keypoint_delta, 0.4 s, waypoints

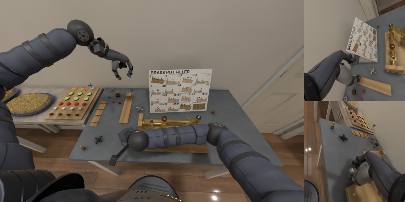R -132 561 206, 0 100 0, -71 0 70, 19, tips 16 29 124, 24 62 125, 6 63 125, -10 41 58, -21 41 52. L -139 289 440, 1 100 0, -81 0 -58, 34, tips 15 -22 124, 24 -71 125, 6 -71 126, -10 -41 65, -21 -39 59. Base. Camera 611, 0 73 68, 100 0 0

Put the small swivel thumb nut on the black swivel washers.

R575447520493499515506499483t501517495i498490497m499491496r500501499l500500500 L501500500t500500500i500500500m500499500r500500500l500500500 B500500500
